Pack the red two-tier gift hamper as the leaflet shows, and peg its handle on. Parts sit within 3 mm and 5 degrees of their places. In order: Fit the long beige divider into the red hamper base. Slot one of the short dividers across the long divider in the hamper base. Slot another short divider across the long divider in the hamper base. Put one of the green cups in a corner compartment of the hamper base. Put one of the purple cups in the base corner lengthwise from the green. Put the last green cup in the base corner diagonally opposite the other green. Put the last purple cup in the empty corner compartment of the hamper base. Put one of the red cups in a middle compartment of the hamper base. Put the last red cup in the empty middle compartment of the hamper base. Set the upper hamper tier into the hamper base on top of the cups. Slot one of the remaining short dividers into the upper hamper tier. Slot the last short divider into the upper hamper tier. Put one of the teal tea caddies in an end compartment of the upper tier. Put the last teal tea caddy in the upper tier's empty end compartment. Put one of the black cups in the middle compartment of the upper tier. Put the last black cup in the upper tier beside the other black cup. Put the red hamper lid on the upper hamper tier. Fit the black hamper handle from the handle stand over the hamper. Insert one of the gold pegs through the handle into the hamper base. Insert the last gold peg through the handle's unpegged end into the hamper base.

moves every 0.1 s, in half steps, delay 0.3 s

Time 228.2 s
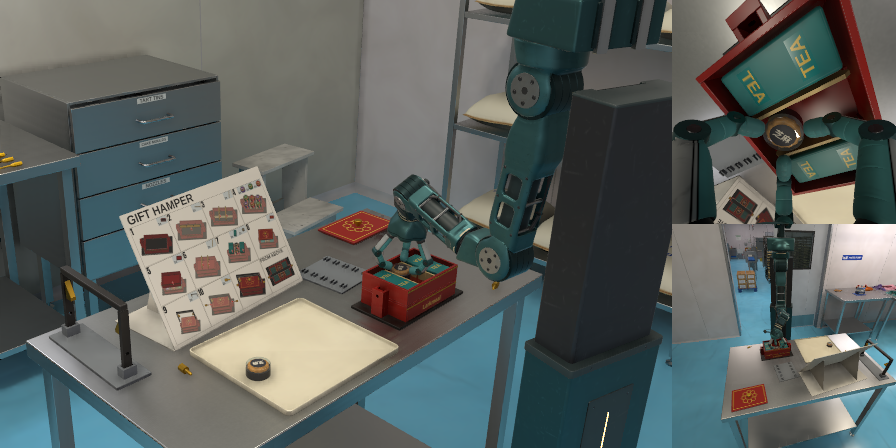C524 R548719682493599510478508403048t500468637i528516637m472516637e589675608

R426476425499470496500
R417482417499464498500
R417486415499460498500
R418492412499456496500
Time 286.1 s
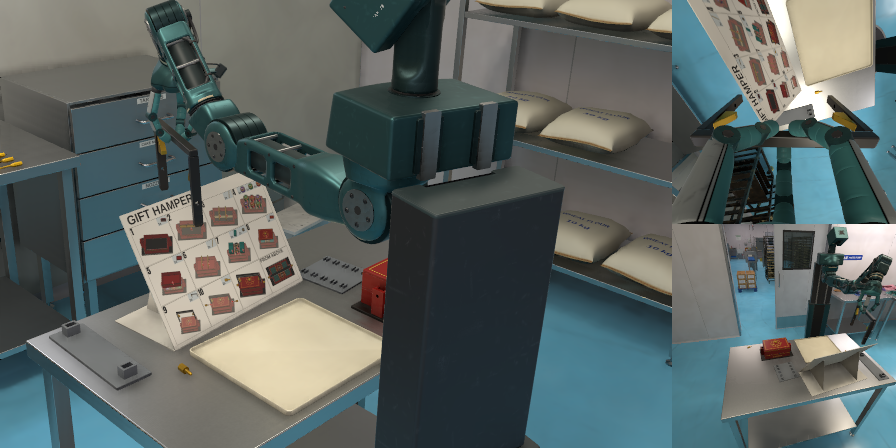C524 R427629639499600501497501400019t500484651i513508651m481511653e462615585

R535528513
R522518506
R514510505
hold
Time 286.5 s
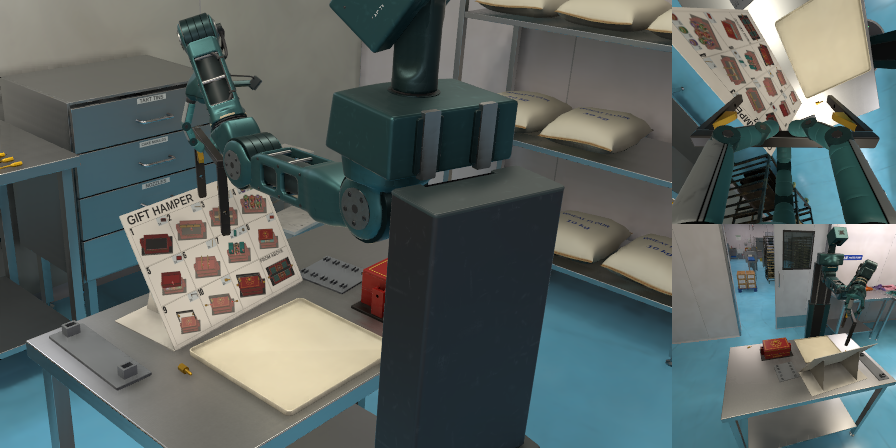C524 R444636645500600500484500401019t500484651i513508651m481511653e469625590

hold
hold
R500500500500502500500 B500500498
B500500491
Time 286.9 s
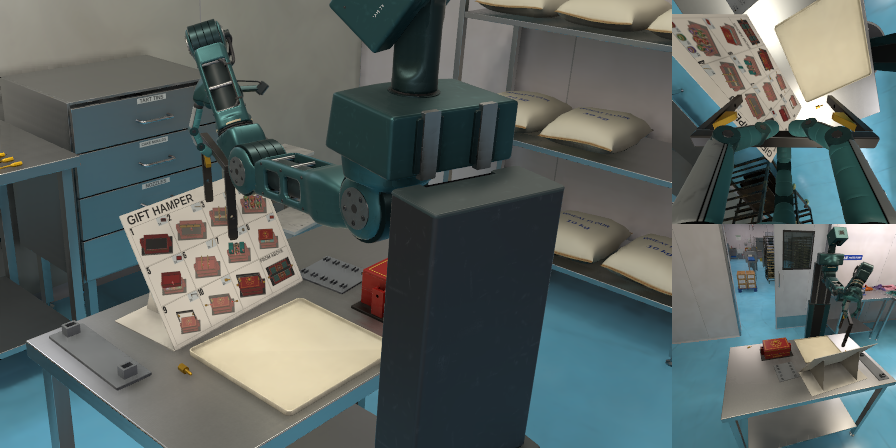C524 R447638646500600500484500401019t500484651i513508651m481511653e471628591

B500500479
R504498501 B500500467
B500500456
B500500447
R502500501 B500500440
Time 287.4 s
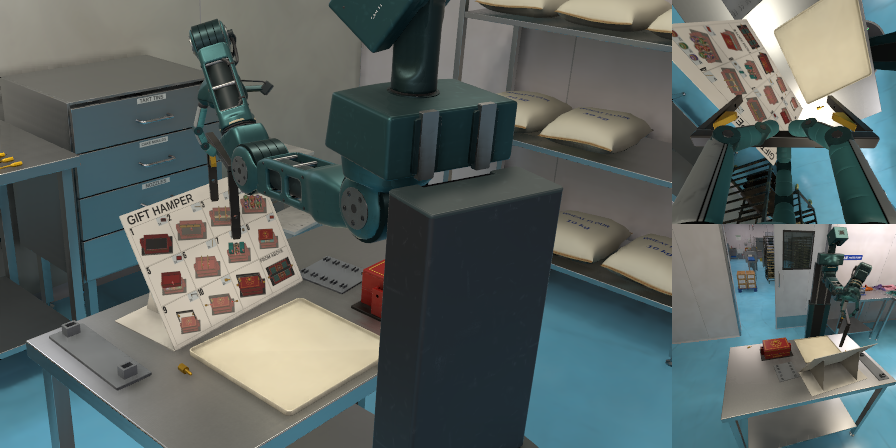C524 R450638648500600500480500402019t500484651i513508651m481511653e473628593

B500500434
R502498499 B500500429
B500500425
B500500423
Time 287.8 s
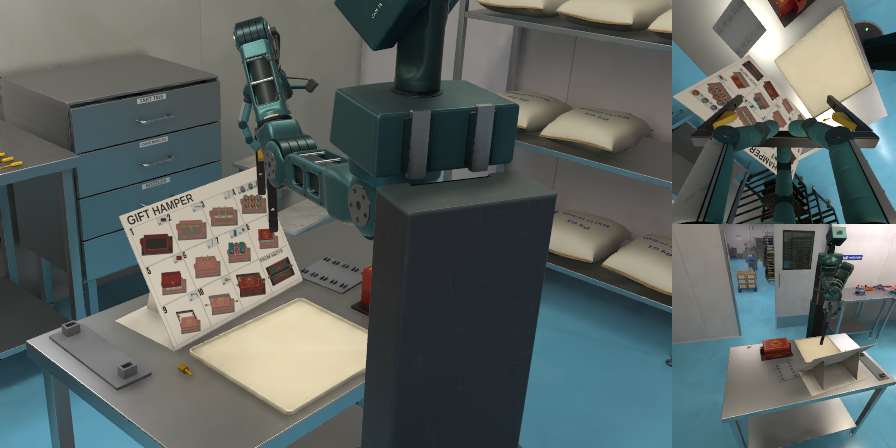C524 R474638659500600500465500406019t500484651i513508651m481511653e488628601

B500500423
B500500424
B500500427
B500500432
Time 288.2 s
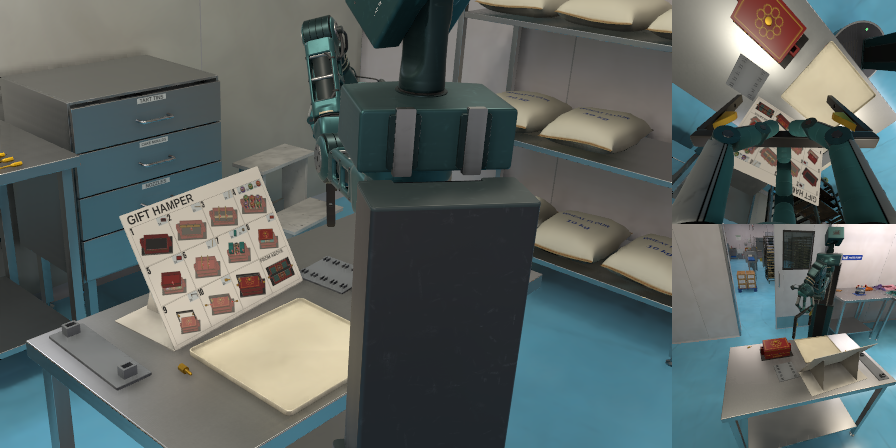C524 R511638668500600500445500417019t500484651i513508651m481511653e511628608

B500500438
B500500446
B500500454
R498500499 B500500465
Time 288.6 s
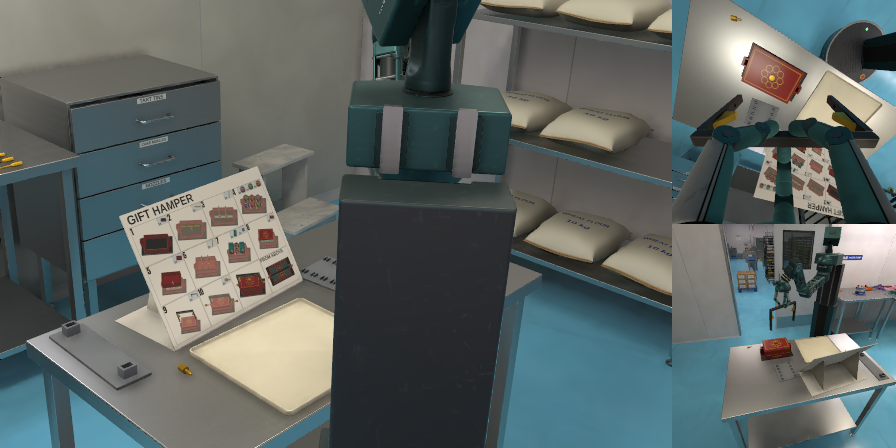C524 R548638668500600500428500431019t500484651i513508651m481511653e534628610

R496500499 B500500475
B500500486
R494498502
hold
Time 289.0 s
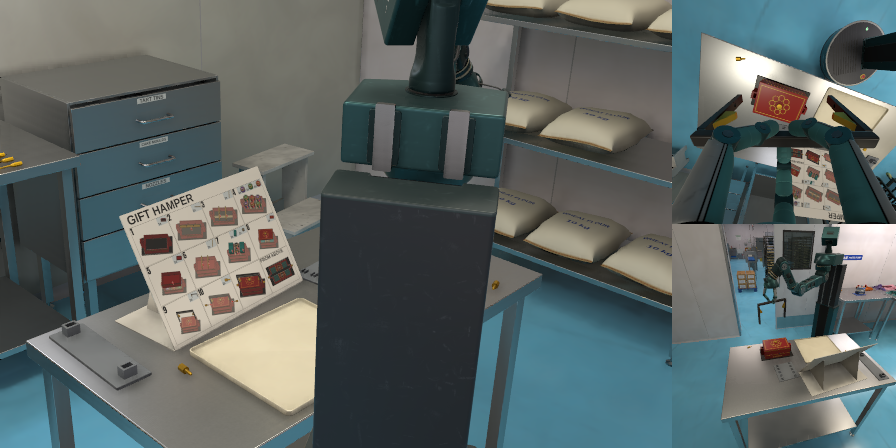C524 R571638664500600500418500442019t500484651i513508651m481511653e549628609

hold
hold
R502500499
hold
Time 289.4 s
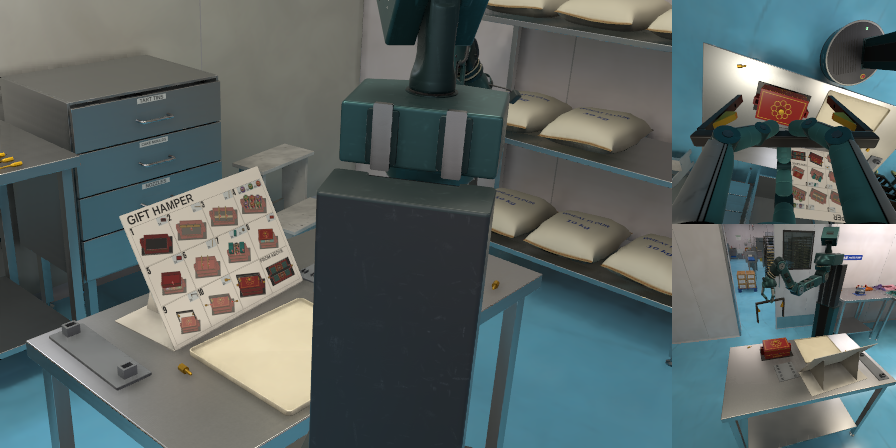C524 R574638663500600500417500444019t500484651i513508651m481511653e551628608

hold
hold
R489514505500504500500
R478532512500510500500
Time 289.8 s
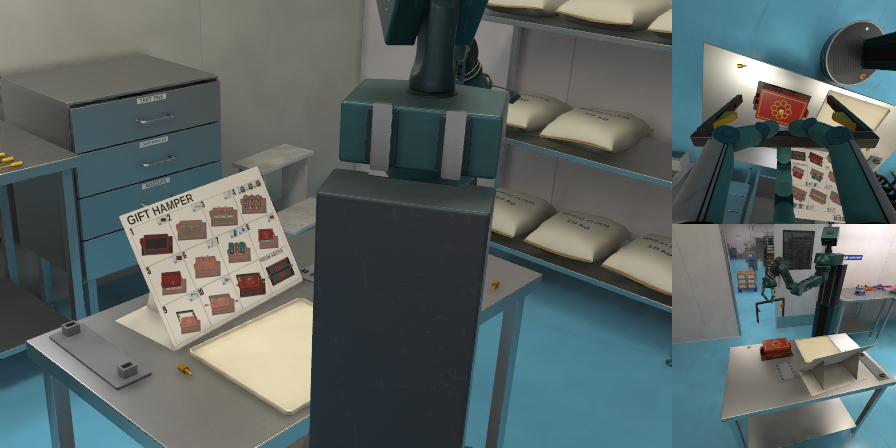C524 R574638663500600500417500444019t500484651i513508651m481511653e551628608

R465554522501514502500
R454572529501520502500
R447586533501524502500
R447588533502524501500
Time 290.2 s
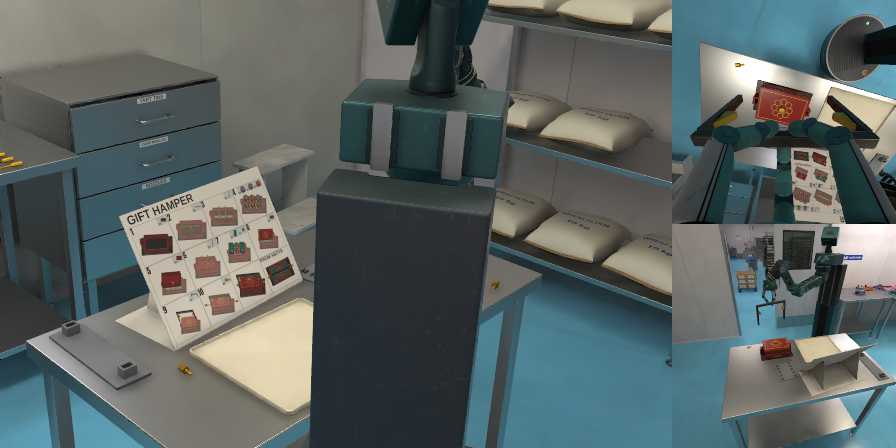C524 R571643665500600500414500448019t500484651i513508651m481511653e549630608

R452582530502520499500
R461572525500514500500
R474558517501510502500
R482548511502506501500
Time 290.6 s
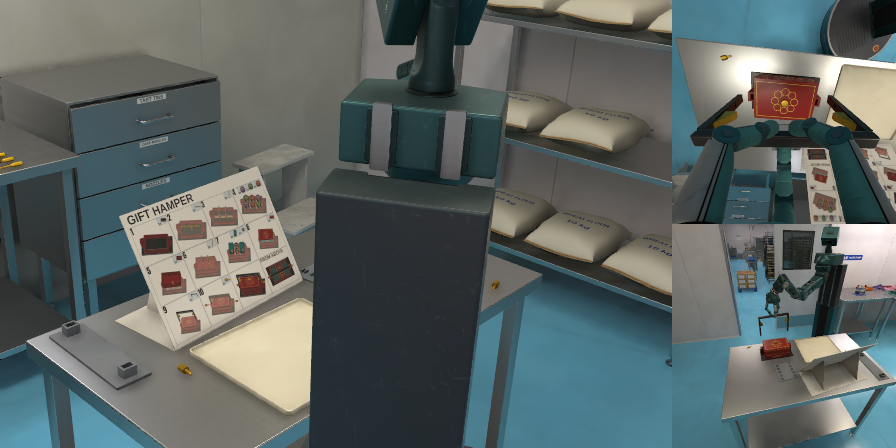C524 R560662673499600501407499464019t500484651i513508651m481511653e542636608

R491534505
R498520501
R500508500
hold
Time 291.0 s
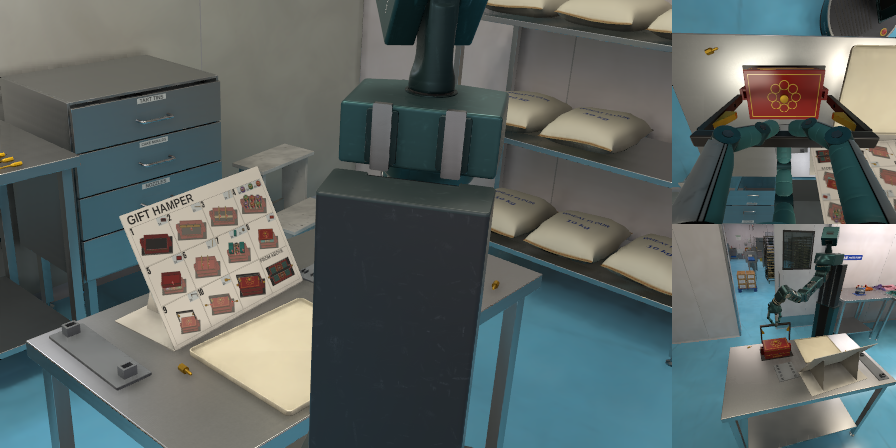C524 R554675676498600501405499470019t500484651i513508651m481511653e538637608

hold
hold
hold
hold
hold
